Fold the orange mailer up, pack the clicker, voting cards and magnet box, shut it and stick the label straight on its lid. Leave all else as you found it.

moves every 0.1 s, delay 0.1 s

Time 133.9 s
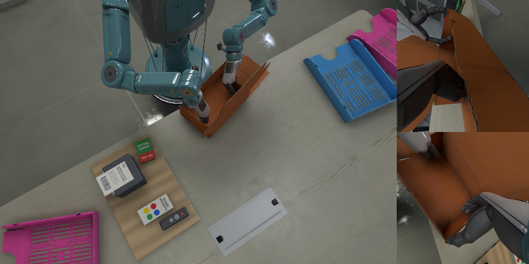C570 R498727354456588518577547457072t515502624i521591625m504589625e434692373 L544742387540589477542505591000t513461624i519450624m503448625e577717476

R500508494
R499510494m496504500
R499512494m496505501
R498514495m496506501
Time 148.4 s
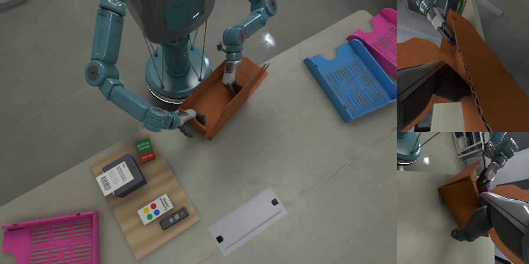C570 R501739340537588470566498575046t515517624i521578625m504578626e416700379 L544742386540588474543507590000t513461624i519450624m503447625e577717476

R501497499t500508500m500491499 L501514500
R501497500499500501500t500512500m500499500 L501515500
R502499501498500501500t500511500
R502501501498500501500m500499500
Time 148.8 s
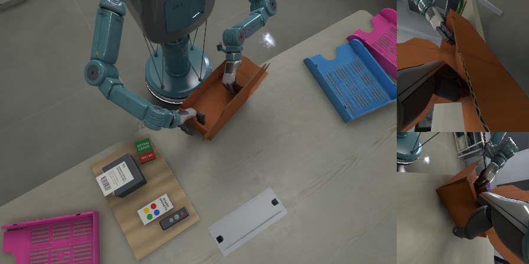C570 R501738341537587468566500575035t515528624i521579625m504576626e415700379 L544742386540588474543508590000t513461624i519451624m503448625e577717476

R502502501498500502500t501502499i500495500m500494499
R502501501498500502500t502511496i499488499m500491498
R502501501498499501500t503521491i499482496m500489496
R502501500498499501500t502520491i499484496m500490497
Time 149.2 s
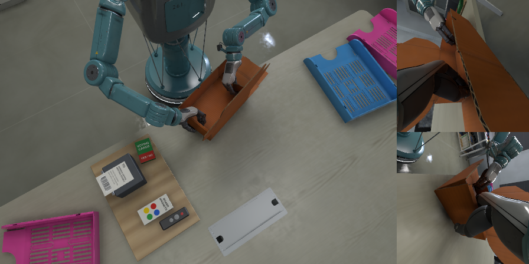C570 R502738342535587465565504576013t517540620i520569624m504568624e415700379 L544742386540588474543508590000t513461624i519451624m503448625e577717476

R502501500498500502500t501516494i500485496m500490498
R504500502498500501500
R504500503498500501500t501515494i500490497m501494499
Rt502518493i500489497m501493499
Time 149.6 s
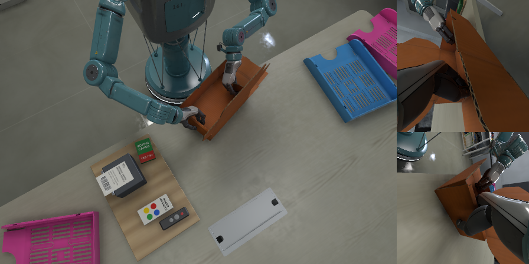C570 R502738342533586462565508575004t517542620i521562623m504562623e415699379 L543742386540588474543508590000t513461624i519451624m503448625e577717476

Rt502519492
R503501501500499500500t502521491i500489497m500493498
R503502501t501519492
Rt501516493i499491497
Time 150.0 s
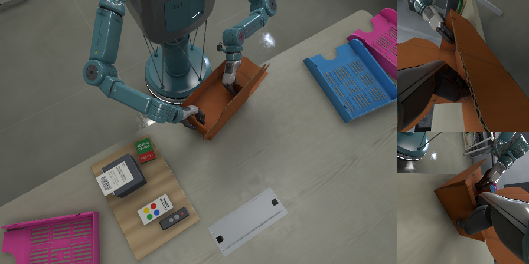C570 R502737342533586461565509576004t517542622i521561624m504561624e415699379 L543742386540588474543508590000t513461624i519451624m503448625e577717476

Rt500514494i499493498m500495498
Rt500510496i499496499m500496499
R503505500t500509497i500497499m500497499
R502508500t500508497i500498499
R502511500t500507497
R501513499t500509497i500499500m500498500
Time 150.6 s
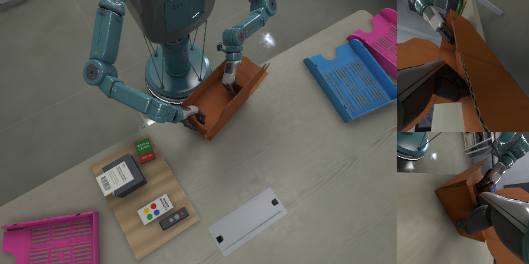C570 R502738342534586461565509576005t516541622i521561624m504561624e415700379 L544742386540588474543508590000t513461624i519451624m503448625e577717476

R501514499t501511496
R501512499t502512495i500497499m500497499
R501509499i500496499m500495498
Rt503511496
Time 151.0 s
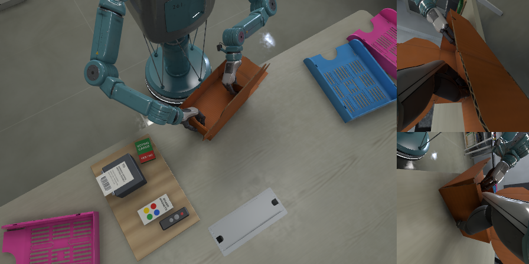C570 R502741342534586461565509576005t515542622i521562624m504561624e415701379 L544742386540588474543508590000t513461624i519451624m503448625e577717476

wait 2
R501508500501500499500
R500509499502500497500
R500510499502500496500
R500511499502500496500t504511496i500498500
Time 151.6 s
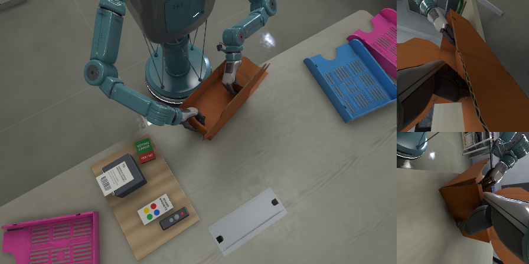C570 R502741342537585462565505576005t515541622i521561624m504561624e414701380 L544742386540588474543508590000t513461624i519451624m503448625e577717476

R500512499502500496500t504509497m500496499
R499513499502499496500i500499500
R499514499t501507497i500496498
Rt501507498i500497499m500497499
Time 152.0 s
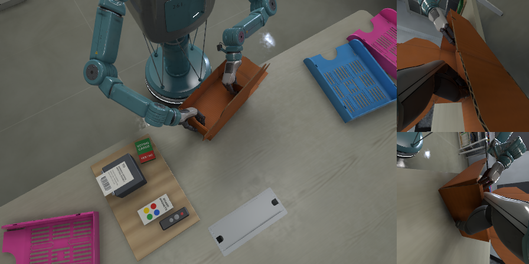C570 R503741342539584463566501575005t516540623i521560624m504560624e414702381 L544742386540588473543508590000t513461624i519451624m503448625e577717476

Rt501506498i500499499m500498499
R499513498t501507498i500499500
hold
Rt501508498
hold
R499514498499498496500
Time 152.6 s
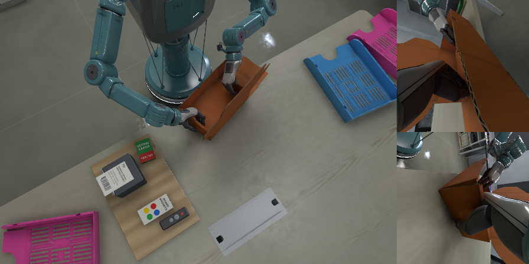C570 R503741342539585464566501575006t515539623i521560624m504560624e414702381 L544742386540588473543508590000t513461624i519451624m503448625e577717476

R498515498498498495500t501506498
R498516498498498495500t501505498i499500500m500498500
R498517498497498495500i500501500m500499500
Rt500504499
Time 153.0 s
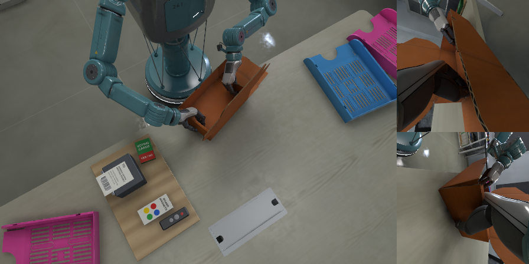C570 R503741342541583462567501574006t516538623i520560624m504560624e413703381 L544742386540588473543508590000t512461624i519451624m503448625e577717476

hold
Rt500506499i500499500
Rt500506498
Rm500498500
Rt500505499
Rt500506498i500499500
Rt501516494i500493498m501494498
Rt502526488i499487495m501491496
Rt503526488i499487495
Rt503526488i499487495m500490496
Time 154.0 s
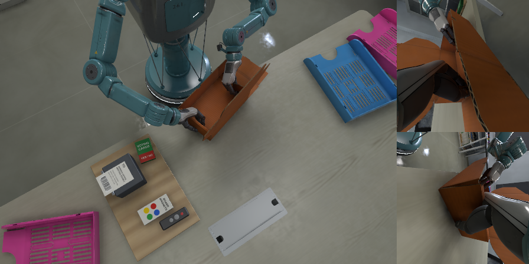C570 R503741342541583462567502574004t516540623i520558624m504559625e413703381 L544742386540588473543508590000t512461624i519451624m503448625e577717476

hold
Rt503526487 L501514500
L501512500
L500510499
L500507498
L500505498
L500504498
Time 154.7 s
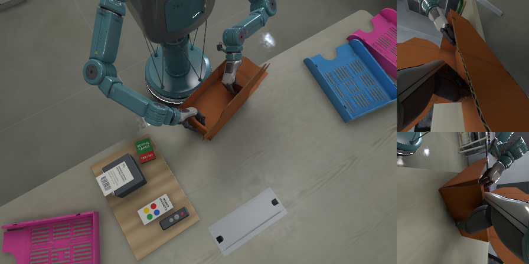C570 R503741342541583462567502574003t516540623i520558624m504559625e413703381 L544741386540588475543507590000t513461624i519450624m503448625e576717476

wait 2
Lt503484494i500509496m501506497
Lt499500500i500501500m500501500
Lt500501500i500499500m500499500
Lt500501500i500498500m500498500
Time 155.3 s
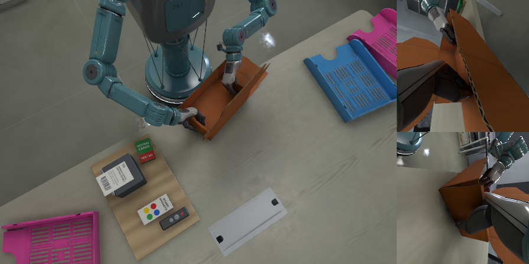C570 R503741342541583462567502574003t516540623i520558624m504559625e413703381 L544741386540588475543506590000t512464625i519450625m503447626e576717476

Lt501501500i500497500m500497500
Lt501501499i500496500
Lt502507499i500487501m500491500
Lt502510499i501482501m500490499
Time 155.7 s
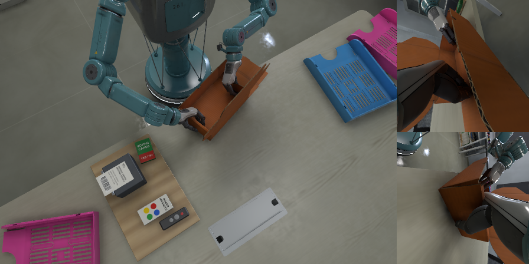C570 R503741342541583462567502574003t516540623i520558624m504559625e413703381 L544742386540588475542506590006t513466624i519447623m503442625e576717476

Lt502508500i501481502m501492500
Lt502506500i502485501
Lt502504501i502490501
Lt502500501i502499501
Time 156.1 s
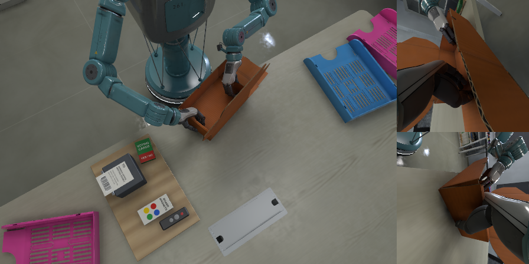C570 R503741342541583462567502574003t516540623i520558624m504559625e413703381 L544742386540588475543506590026t514473623i521430624m504435625e576717476

Lt501499501i501501501
Li500502501
Lt501498500i500504500
Lt501499500i500501500
Lt501494499i500503499m500502499
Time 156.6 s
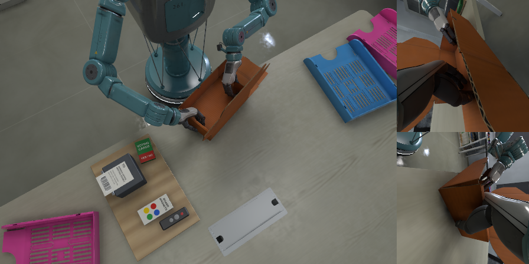C570 R503741342541583462567502574003t516540623i520558624m504559625e413703381 L543741386540588475543507590025t514473624i521431626m504435625e576717476

L500505499t502489498i500506499m500503499
Lt502486497i500509498m500504499
Lm500503499
Lt500496499m500501500
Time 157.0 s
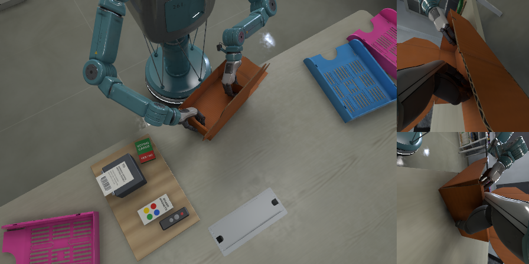C570 R503741342541583462567502574003t516540623i520558624m504559625e413703381 L543742386540588475543507590011t516462622i520435624m504438624e576717476

Lt500503500i500502500m500499500
Lt500505501i500501500m500498500
L501503499t500506502i500499501m500497501
L501500499t499515503i501490502m500488502
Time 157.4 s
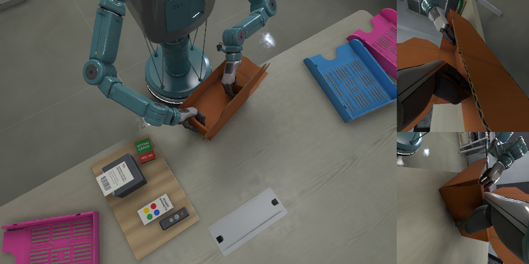C570 R503741342541583462567502574003t516540623i520558624m504559625e413703381 L543742386539588475543507590012t516464622i520436624m504437624e576717476

L501499498t499527503i501478502m500479502
Lt500530500i501474500m500476500
L500492498t501526499i500481499m500483499
L500472499t502519498i500491499m500490499
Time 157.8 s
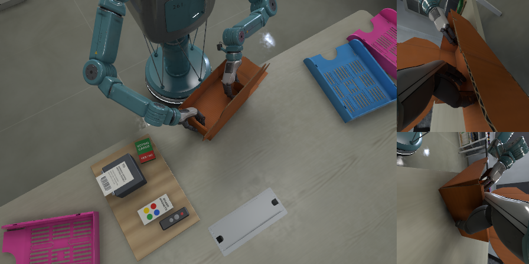C570 R503741342541583462567501575003t516540623i520558624m504559625e413703381 L543741386540588476543506590062t514491625i521413626m504414626e577716475

L500454498t501513498
L500447498t500502500
L500453500501501502500t499496501
L497467504504503506500t500494501
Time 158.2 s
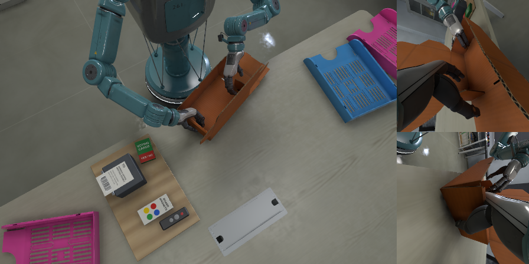C570 R503741342543582462566500575003t516540623i519558624m504558625e412703382 L543721386539589475543506590082t515504624i521407625m504408625e579709467

L496482508507506509500
L494491510508508512500t500498500
L494497512509508514500t500499500
L494499512510508514500
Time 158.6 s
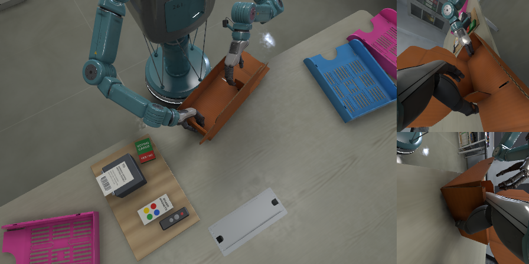C570 R503741342543582462566500575003t516540623i519558624m504558625e412703382 L540713391523595481550505586077t515499624i521407625m504408625e580707467

L493499511510508514500
L491499511509509514500
L484500509507507511500
L471503504504503504500
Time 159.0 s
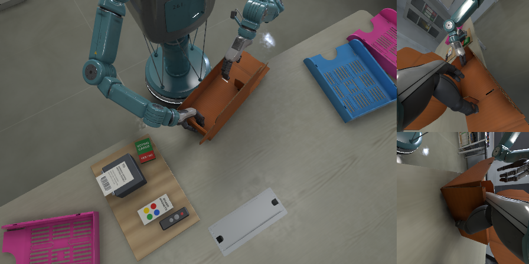C570 R503741342544582462566500575003t516540623i519558624m504558625e412703382 L536712397502600492560505580076t515499624i521407625m504408625e580708468

L457505499500500497500e486496483
L449506497498499493500e485489477
L447507496497499492500e478491474
L448508494497498493500
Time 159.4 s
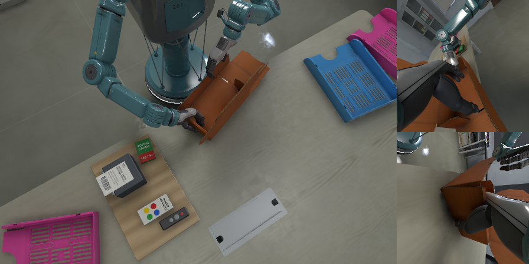C570 R503741342544582462566500575003t516540623i519558624m504558625e412703382 L517714397507599492561502580076t515499624i521407625m504408625e572705458

L456512492498498494500
L472520489
L485527486499500499500
L491530485
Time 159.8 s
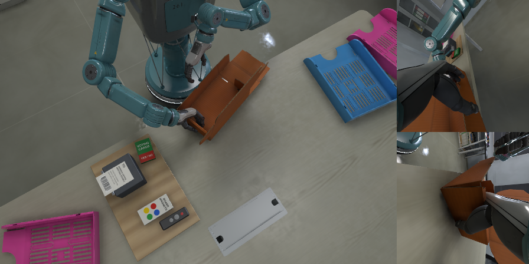C570 R503741342544582462566500575003t516540623i519558624m504558625e412703382 L501721394514598490559500581076t515499624i521407625m504407625e562706453

L493525487
L497514492
hold
L500501499
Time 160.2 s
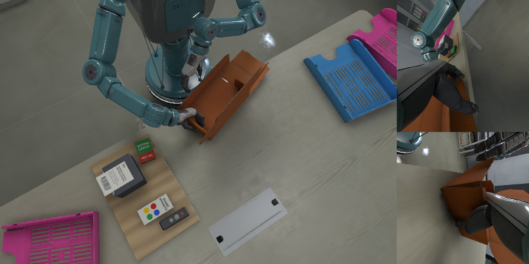C570 R503741342544582462566500575003t516540623i519558624m504558625e412703382 L499729390514598489559500581076t515499624i521407625m504407625e560708454

L500501499
L501501496
L505501491
L507501488
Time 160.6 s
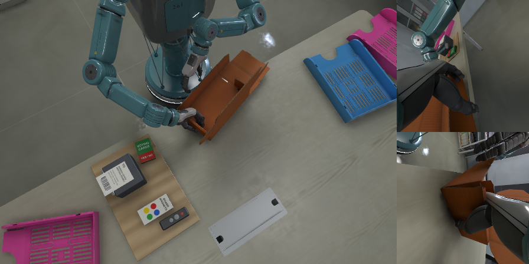C570 R503741342544581462566500575003t516540623i519558624m504558625e412703382 L499729389514598489559500581076t515499624i521407625m504407625e560708453

L507503489
L505504492
L506505494
L506505494
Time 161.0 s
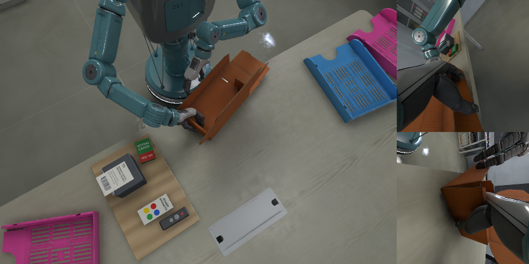C570 R503741342544581462566500575003t516540623i519558624m504558625e412703382 L502729386514598489559501580076t515499624i521407625m505408625e561708453

Lm499500500
L503503497
L503503498501499500500m498499500
R499516500
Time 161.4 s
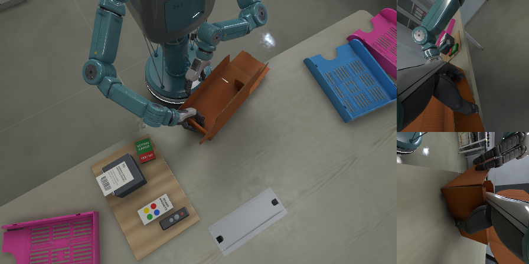C570 R503741342543582462566500575003t516540623i519558624m504558625e412703382 L502730385514598489560501580076t515499624i521407625m505408625e561708454

Lm497499501
hold
Rt502523490i501489496m501493497
Rt502519492i501492497m501494497 L503503496
Rt502517493i501493497 L504504496
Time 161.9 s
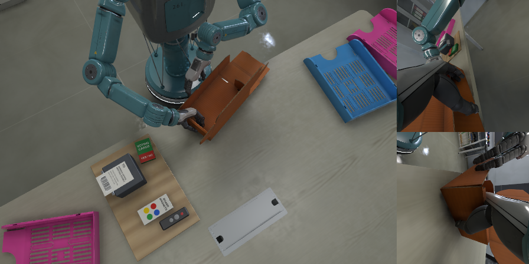C570 R503741342543581461566501575003t516540623i520558624m504558625e412703382 L502730385513598489560501580076t515499624i521407625m505408626e561708454

R499517500t501515494i500494498m500495498 L504504496m497499500
R499518500t501514495i500495499 L504504496m497498500
Rm500496499
Rt501513495i500496499 Lm497498500
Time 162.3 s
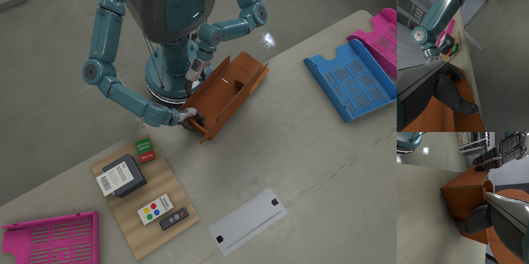C570 R503741342543581461566501575004t516539624i520558623m504558625e412703382 L502730385513598489560501580076t515499624i521407625m505409625e561708454

hold
Lm497497500
Rt501512495i501497499
hold
Rt501512496
Lm497497500
R498518500
Rm500497499 Lm497496500
hold
L502504497
L501504498
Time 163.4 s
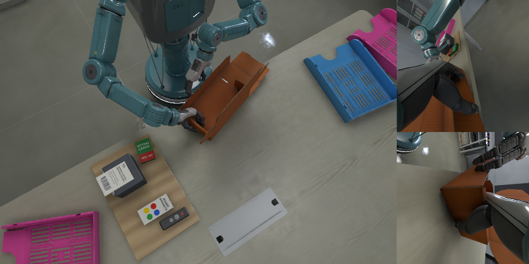C570 R503741342543581461566500575004t516539623i521558623m504558625e412703382 L502730385513598489560501580076t515499624i521407625m504408625e561708454

R498515500 L500504499m497496500
R498512500 L500503499
R499509500
R499506500 L501502499m499498500
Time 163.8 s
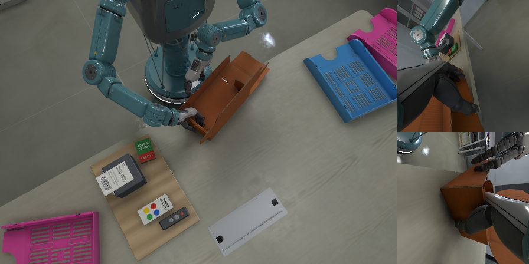C570 R503741342543581461566501575004t516539623i521559623m504558625e412703382 L502731385514598489560501580077t515499624i521407625m503406625e561708454

R499504500 Lm499499500
R499502500
Lm500500501
hold
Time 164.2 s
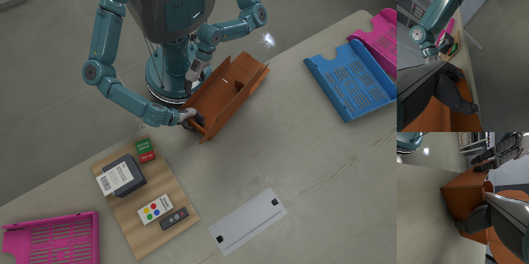C570 R502741341543581461566501575005t517539624i521559624m504558625e412703382 L502731385514598489560501580077t515499624i521407625m503406625e561708454

hold
R500503501499499500500 L499500502500500500500m500501500
R500503502498499501500 L497498506500501500500
R500503502497499501500 L495497508m501501500
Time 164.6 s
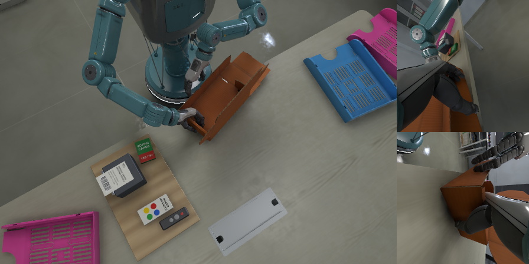C570 R502741342542581460565503576005t517539624i521559624m504558625e412703382 L502730386514598489560501580077t515499624i521407625m503406626e561708454

R501503501497500501500 L495497507500501500500m501501500
R501503501497500502500e498497499 L497498504
R500503501497499502500
hold
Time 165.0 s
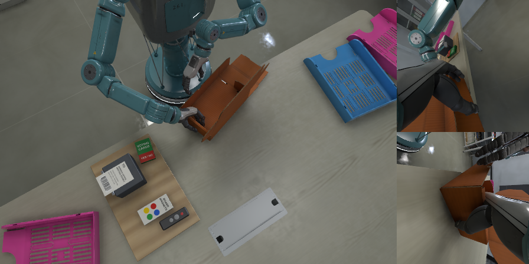C570 R503741342539581457565509575005t517539624i521559624m504559625e411701381 L500729388514598489561501579076t515499624i521407625m504407626e561708454

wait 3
L499501500
hold
hold
L500500500
hold
hold
Rt500506498i500498499m500498499
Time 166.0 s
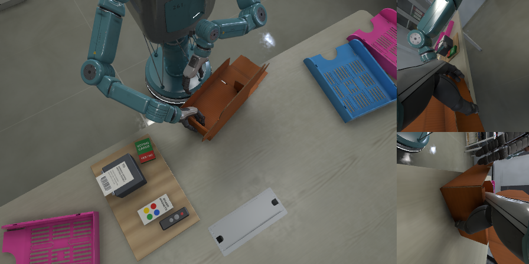C570 R503741342539581456565509575005t517539624i521559624m504559625e411701381 L500729388514598489561501579076t515499624i521407625m504407626e561709454

Rt500501500i500499500m500499500
Rt500499500i500501500m500501500
Rt500499500i500502500m500502500
R500503500t500498500i500503500m500503500
Rt500498500i500503500m500503500
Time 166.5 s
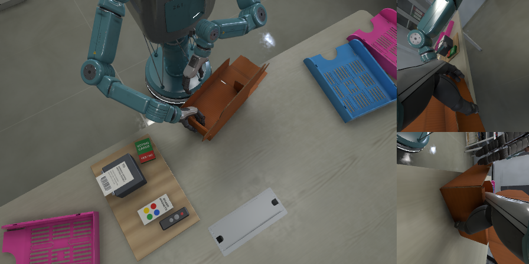C570 R503741342540581457565509575009t517537624i521561624m504560625e411701381 L500729388514598489561501580076t515499624i521407625m504407626e561708454

Rt499488500i500511501m500509500
Ri500513501
Ri500514501
Ri500511501
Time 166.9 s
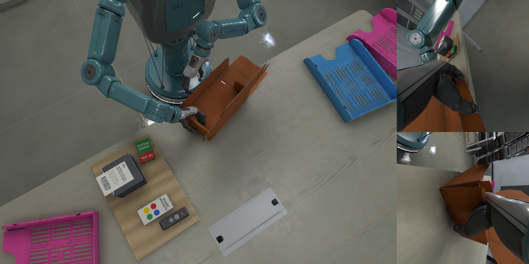C570 R503741342540581456565509575029t516526624i521571624m503569625e411701381 L500729388514598489561501580076t515499624i521407625m504407626e561708454

Ri500509501m501500500
Rm501499500
R500503500i501505501
Rm500498500
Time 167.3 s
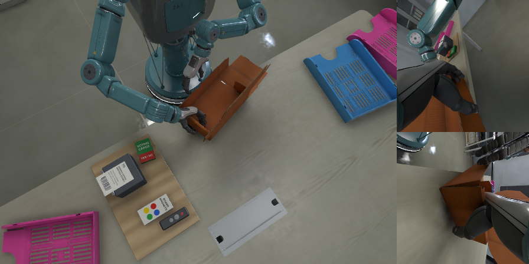C570 R503740342540581456565508576034t515524624i520577625m504571625e411701381 L500729388514598489561501580076t515499624i521407625m504407626e561709454

R500502500i501503501
R499501500i501502501
Ri501501501m500498499
R500501500
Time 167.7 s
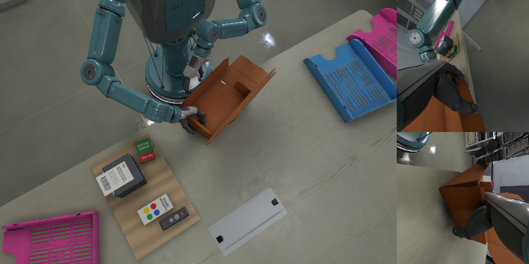C570 R503740342540581456565508576034t515524624i521577626m504570626e411701381 L500729388514598489561501580076t515499624i521407625m504407626e561709454

Ri501500500
Ri501500500m500498499
hold
Ri501500500
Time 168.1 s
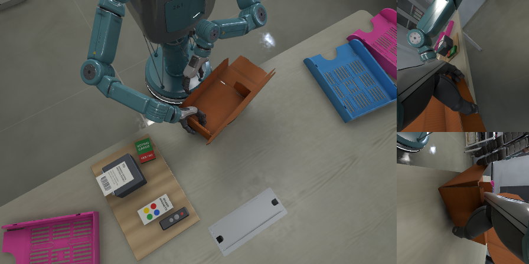C570 R503740342540581457565508576033t515524624i521576626m504570625e411701381 L500729388514598489561501580076t515499624i521407625m504407626e561709454

Rt500502500i500495499m500499500 L499500499
R499501499t500503500i500493499m500501500 L496501496e499495496
R499501499499500499500t500503500 L493501493e498491492
R499500498t499500500i500501500 L492501492500499500500e497490491
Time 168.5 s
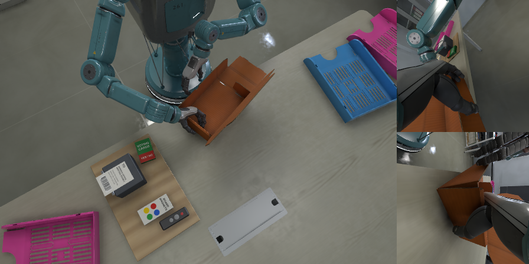C570 R503740342541580456565508576029t516527624i521571625m504570625e411701381 L499729387514598489561501580076t515499624i521407625m504407626e561707452

R499499498499499499500t500503500i500498500m500498500 L491501493e496491492
Rt500508498i499494499m500496499 L492500492500499500500e495491492
Rt501513497i499490498m500495499 L493501493e495492493
Rt501507498i500494498m500497499 L495500496
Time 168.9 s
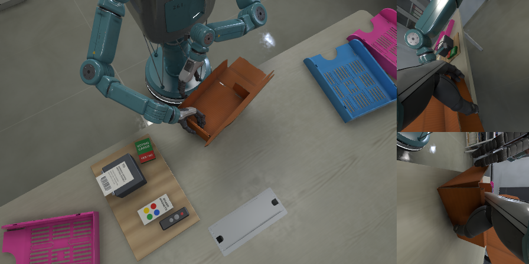C570 R502740341542579456564508576020t516532623i521567625m504567624e411701381 L495730383514598489559500580076t515499624i521407625m504407626e559703449

Rt500502500i500497500m500498500
hold
R500501500
R500503500t500503499i500497499m500498500
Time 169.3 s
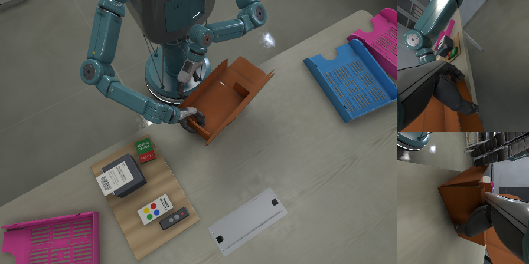C570 R502740341542579456564508576018t516533623i521566625m504565624e411701381 L495730383514598489559500580076t515499624i521407625m504407626e558702449

R500505500i500496499
R500506500
R499507500t500505499m500499500
R499507500t500507499i500497500m500499500
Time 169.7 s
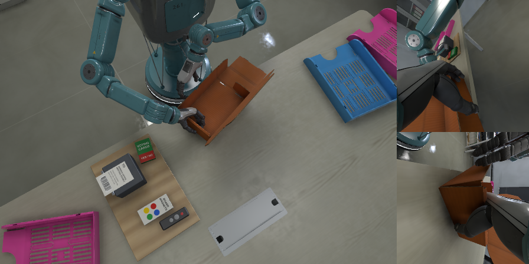C570 R502741341542579456564508576015t515533623i521564624m504563624e411702382 L495730383514598489559500580076t515499624i521407625m504407626e558703449

Rt501509498i500496499m500498500
Rt501510497i500495499m500498499
Rt501512496i500494498m500498499
Rm500498499
Rt502513496i500494499m500497500
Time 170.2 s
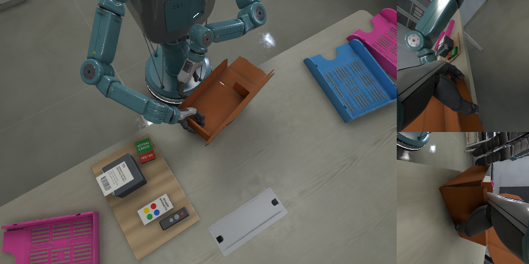C570 R502741341541580456565509576011t514535623i521562624m504561624e411702381 L495730383514598489559500580076t515499624i521407625m504407626e559703449

Ri500495499
Ri500495499
Rt502513496m500498499
Ri500496499m500497499 L501501498
